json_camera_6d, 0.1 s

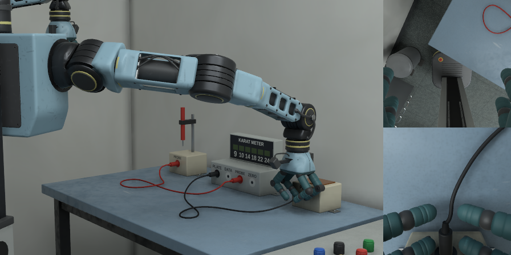R 262 190 1586, 0 99 14, -62 -11 78, 18, tips 19 -17 110, 19 17 110, -19 19 109, -19 -20 109. L -376 -172 1828, 0 99 14, 93 5 -36, 112, tips 19 66 131, 19 -66 131, -19 -66 131, -19 66 131. Base. Camera 435, 0 -99 -14
{"right": {"position": [0.262, 0.190, 1.586], "rotation": [-0.787, 0.088, -0.610, -0.617, -0.108, 0.780], "gripper": 0.018, "thumb": [0.019, -0.017, 0.110], "index": [0.019, 0.017, 0.110], "middle": [-0.019, 0.019, 0.109], "ring": [-0.019, -0.020, 0.109]}, "left": {"position": [-0.376, -0.172, 1.828], "rotation": [0.359, -0.131, 0.924, 0.933, 0.048, -0.356], "gripper": 0.112, "thumb": [0.019, 0.066, 0.131], "index": [0.019, -0.066, 0.131], "middle": [-0.019, -0.066, 0.131], "ring": [-0.019, 0.066, 0.131]}, "base": [0.000, 0.000, 0.000]}

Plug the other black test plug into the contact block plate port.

{"right": {"position": [0.262, 0.190, 1.585], "rotation": [-0.787, 0.088, -0.610, -0.617, -0.108, 0.780], "gripper": 0.032, "thumb": [0.019, -0.024, 0.110], "index": [0.019, 0.024, 0.110], "middle": [-0.019, 0.024, 0.110], "ring": [-0.019, -0.024, 0.109]}, "left": {"position": [-0.376, -0.172, 1.829], "rotation": [0.359, -0.131, 0.924, 0.933, 0.048, -0.356], "gripper": 0.112, "thumb": [0.019, 0.066, 0.131], "index": [0.019, -0.066, 0.131], "middle": [-0.019, -0.066, 0.131], "ring": [-0.019, 0.066, 0.131]}, "base": [0.000, 0.000, 0.000]}
